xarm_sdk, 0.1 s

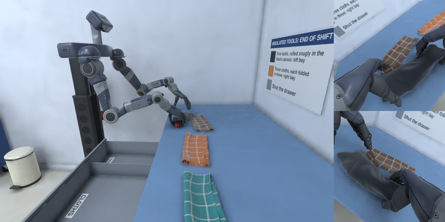R 559 -80 851, 2 26 -97, 99 15 6, 55, tips 15 12 124, 21 82 125, 4 82 125, -13 83 122, -28 85 109. L 583 87 898, -3 -20 -98, -95 30 -3, 96, tips 15 12 123, 21 -106 124, 4 -106 125, -13 -107 122, -28 -102 103. Base. Camera 631 -1213 1282, -12 95 -30, 99 11 -4
right.set_servo_cartesian([559.0, -79.5, 850.9, 176.7, -14.7, 99.4])
right.set_gripper_position(488)
right.move_thumb(14.7, 12.0, 124.0)
right.move_index(21.4, 82.5, 125.3)
right.move_middle(3.9, 82.0, 125.0)
right.move_ring(-12.5, 82.7, 121.7)
right.move_little(-27.6, 84.8, 109.3)
left.set_servo_cartesian([583.3, 86.7, 897.5, -178.2, -11.2, -107.6])
left.set_gripper_position(850)
left.move_thumb(15.4, 12.3, 123.0)
left.move_index(21.4, -106.0, 124.1)
left.move_middle(3.9, -106.1, 125.3)
left.move_ring(-12.7, -107.0, 121.7)
left.move_little(-27.7, -102.4, 103.3)
base.move(0.0, 0.0, 0.0)

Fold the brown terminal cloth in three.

right.set_servo_cartesian([559.0, -79.4, 850.2, 176.8, -14.7, 97.9])
right.set_gripper_position(544)
right.move_thumb(14.8, 8.4, 124.0)
right.move_index(21.4, 84.8, 125.3)
right.move_middle(3.9, 85.0, 125.0)
right.move_ring(-12.5, 85.2, 121.7)
right.move_little(-27.6, 87.8, 109.3)
left.set_servo_cartesian([587.0, 85.8, 891.9, -178.6, -11.9, -109.6])
left.set_gripper_position(847)
left.move_thumb(15.3, 12.3, 123.3)
left.move_index(21.3, -106.2, 124.1)
left.move_middle(3.9, -106.3, 125.3)
left.move_ring(-12.7, -106.4, 121.7)
left.move_little(-28.0, -104.4, 102.8)
base.move(-0.1, -0.1, 0.0)
